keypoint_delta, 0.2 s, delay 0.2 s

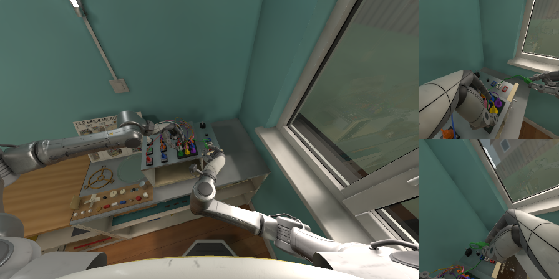R -6 516 394, -38 35 86, 90 -10 43, 1, tips 16 37 134, 17 61 136, 7 49 68, -11 46 61. L -149 524 434, 47 85 -24, -41 -4 -91, 22, tips 14 -24 134, 16 -77 136, 7 -47 81, -11 -43 71. Base. Head 0 49. Camera 1636, 0 75 66, 100 0 0

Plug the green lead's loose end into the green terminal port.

R482510494513472516506470511t497507498i502493498m500500500r500500500 L508487502529473482512488476t500500500i500500500m500500500r500500500 B500500500 E499500
